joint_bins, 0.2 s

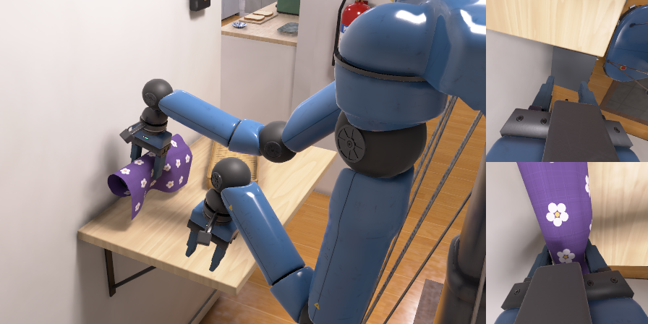R joints 0 39 69 -1 -96 95, 699 -217 127, 21 -2 -98, -97 9 -21, 61. L joints -33 0 123 -8 -108 -66, 416 34 102, 28 -3 -96, -96 8 -28, 50. Torso joints 725. Base. Camera 28 864 828, 30 -83 -48, -93 -36 3

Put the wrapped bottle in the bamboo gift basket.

142 123 143 131 118 114 141 128 128 128 128 128 128 135 128 128 128 128
